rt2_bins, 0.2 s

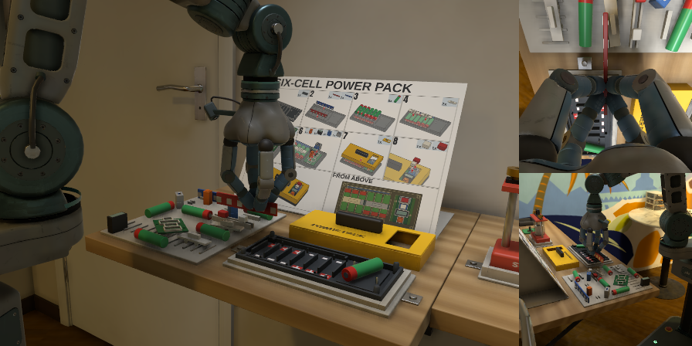R 429 -317 880, 1 0 -100, 44 -90 0, 6, tips 0 -13 156, 13 0 157, 0 13 156, -13 0 156. Base. Camera -248 -485 1095, 94 23 -24, 24 -97 2

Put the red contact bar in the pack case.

0 96 101 128 128 128 128 255 128 128 128 128 128 128 128 128 128 128 128 128 128 128 128
